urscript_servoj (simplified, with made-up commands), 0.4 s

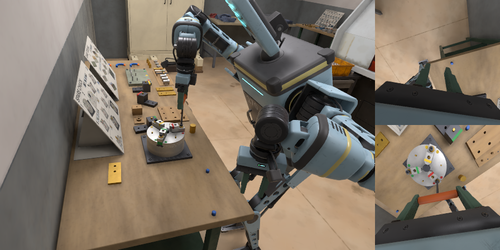R joints 154 16 -109 99 123 -79 100, 452 -29 224, 1 0 -100, -45 -90 0, 89. L joints 133 85 -87 120 -80 104 -83, 383 428 182, 0 0 -100, 87 -49 0, 36. Torso joints 382. Base. Camera 714 813 661, -28 -80 -53, -96 28 8
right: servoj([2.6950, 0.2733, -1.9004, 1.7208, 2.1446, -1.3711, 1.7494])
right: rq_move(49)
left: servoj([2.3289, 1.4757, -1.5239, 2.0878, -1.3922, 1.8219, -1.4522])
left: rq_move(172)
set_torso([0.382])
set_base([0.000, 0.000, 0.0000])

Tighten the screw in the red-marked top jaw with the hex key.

right: servoj([2.7512, 0.2576, -1.9539, 1.7219, 2.1948, -1.3365, 2.1618])
right: rq_move(72)
set_base([0.000, 0.000, -0.0001])
